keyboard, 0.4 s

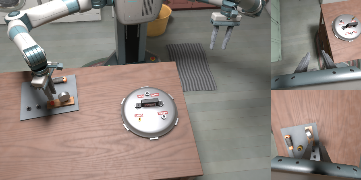R -377 965 576, 1 100 -10, -11 -10 -99, 26. L 440 864 813, -3 93 -36, -100 -5 -7, 52. Base. Camera 1109, 2 85 53, 100 -3 0

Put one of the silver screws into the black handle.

R> a70 f53 i4 q10
